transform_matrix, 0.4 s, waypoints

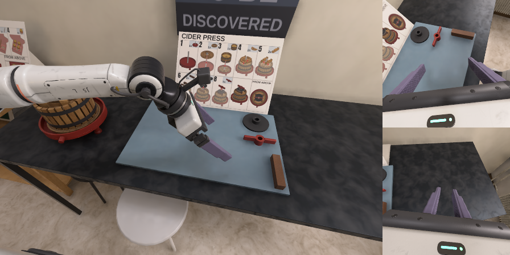R 458 -473 199, 63 -21 -74, -31 -95 0, 34. L 471 10 129, 26 -55 -79, -90 -43 0, 128. Base. Head 12 46. Camera 149 16 492, 68 14 -72, 21 -98 0
right matrix: 0.710 -0.305 0.635 0.458 -0.225 -0.952 -0.206 -0.473 0.667 0.004 -0.745 0.199; gripper: 0.034
left matrix: 0.338 -0.904 0.262 0.471 -0.715 -0.428 -0.553 0.010 0.612 -0.001 -0.791 0.129; gripper: 0.128
base: 0.000 0.000 0.000
head: 0.209 0.802

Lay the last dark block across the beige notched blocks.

right matrix: 0.710 -0.305 0.635 0.459 -0.225 -0.952 -0.206 -0.473 0.668 0.003 -0.744 0.199
left matrix: 0.046 -0.998 0.038 0.467 -0.777 -0.060 -0.627 -0.133 0.628 0.000 -0.778 0.102
head: 0.207 0.802
